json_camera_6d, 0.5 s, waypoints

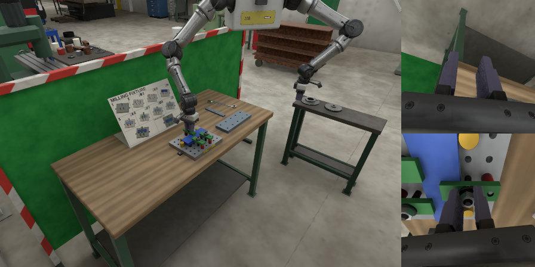R -63 -33 1401, 0 83 57, -86 -29 43, 18. L 640 -236 1566, 1 82 57, -45 51 -73, 28. Base. Camera 1739, -1 -82 -57
{"right": {"position": [-0.063, -0.033, 1.401], "rotation": [-0.516, 0.485, -0.706, -0.857, -0.289, 0.427], "gripper": 0.018}, "left": {"position": [0.640, -0.236, 1.566], "rotation": [0.895, 0.249, -0.371, -0.446, 0.513, -0.733], "gripper": 0.028}, "base": [0.000, 0.000, 0.000]}

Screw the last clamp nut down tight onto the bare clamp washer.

{"right": {"position": [-0.064, -0.033, 1.401], "rotation": [-0.999, -0.020, 0.039, 0.044, -0.566, 0.823], "gripper": 0.000}, "left": {"position": [0.639, -0.236, 1.566], "rotation": [0.895, 0.249, -0.370, -0.446, 0.513, -0.733], "gripper": 0.028}, "base": [0.000, 0.000, 0.000]}
